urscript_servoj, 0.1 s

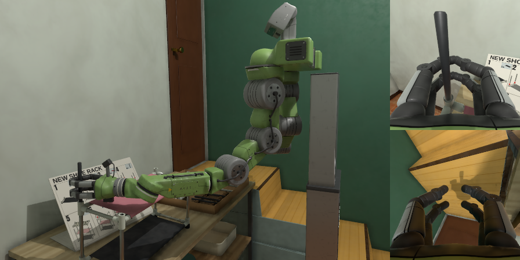R joints 61 -21 55 78 149 99 15, 314 -626 945, 23 -45 -86, 33 87 -36, 24, tips 18 -20 146, 18 20 146, -18 20 146, -18 -21 147. L joints 53 1 43 50 96 -40 16, 590 643 1081, 95 32 2, 32 -95 0, 0, tips 18 3 142, 18 -3 142, -18 -4 143, -18 2 141. Torso joints 768. Base. Camera -182 1253 1373, 46 -88 -14, -89 -46 -3
servoj([1.0730, -0.3580, 0.9624, 1.3568, 2.6091, 1.7227, 0.2604]) # right
rq_move(207) # right
set_thumb([0.018, -0.020, 0.146]) # right
set_index([0.018, 0.020, 0.146]) # right
set_middle([-0.018, 0.020, 0.146]) # right
set_ring([-0.018, -0.021, 0.147]) # right
servoj([0.9312, 0.0156, 0.7577, 0.8712, 1.6825, -0.6989, 0.2764]) # left
rq_move(255) # left
set_thumb([0.018, 0.003, 0.142]) # left
set_index([0.018, -0.003, 0.142]) # left
set_middle([-0.018, -0.004, 0.143]) # left
set_ring([-0.018, 0.002, 0.141]) # left
set_torso([0.768])
set_base([0.000, 0.000, 0.0000])

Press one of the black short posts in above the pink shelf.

servoj([1.0756, -0.3589, 0.9625, 1.3577, 2.6114, 1.7224, 0.2584]) # right
set_ring([-0.018, -0.020, 0.147]) # right
servoj([0.9331, 0.0060, 0.7707, 0.8765, 1.6705, -0.7009, 0.2918]) # left
set_thumb([0.018, -0.021, 0.126]) # left
set_index([0.018, 0.034, 0.112]) # left
set_middle([-0.018, 0.034, 0.111]) # left
set_ring([-0.018, -0.033, 0.114]) # left
set_base([0.000, 0.000, 0.0002])
